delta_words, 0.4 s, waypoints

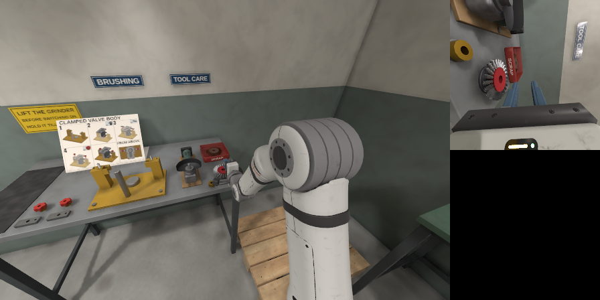R 4 453 614, -29 14 95, -5 -99 13, 26. Base. Camera 1367, 0 52 85, 100 0 0

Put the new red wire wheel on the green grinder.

R right 13 up 1 near 39 tipaway 7 tipleft 3 B500500500
